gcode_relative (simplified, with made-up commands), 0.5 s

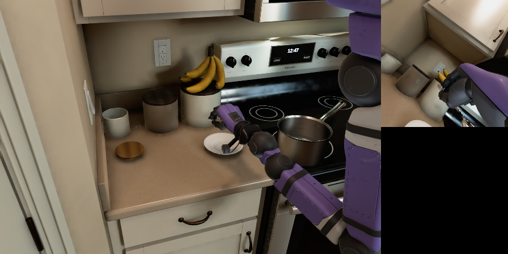R 122 -445 130, 14 -79 -59, 13 -58 81, 0, tips 15 43 122, 23 59 122, 7 55 122, -7 29 64, -17 31 57. Base. Camera 448 371 606, -25 -83 -50, -96 29 0

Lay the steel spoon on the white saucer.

G91 G1 X47.5 Y22.9 Z-48.8 A10.2 B9.8 C13.8 S0.0
